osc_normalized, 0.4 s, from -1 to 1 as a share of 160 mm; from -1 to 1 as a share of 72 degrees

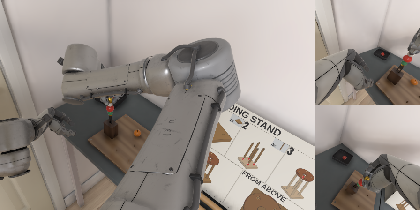R 676 54 182, 0 1 -100, 96 -29 0, 8, tips 17 39 133, 25 63 134, 7 63 135, -11 46 60. L 585 152 89, 47 -48 -74, -71 -70 0, 15, tips 15 -29 134, 16 -73 136, 7 -47 80, -11 -43 71. Base. Camera 128 -263 737, 72 20 -67, 35 -93 10

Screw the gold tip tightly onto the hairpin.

[0.000, 0.007, -0.004, 0.000, 0.000, -0.581, 1.00, 0.000, 0.000, 0.000, 0.001, 0.008, 0.005, 0.000, 0.000, 0.000, 0.000, 0.000, 0.000, 0.000, 0.000, 0.000, 0.000, 0.000, 0.000, 0.70, 0.000, 0.000, 0.000, 0.000, 0.000, 0.000, 0.000, 0.000, 0.000, 0.000, 0.000, 0.000, 0.000, 0.000, 0.000]
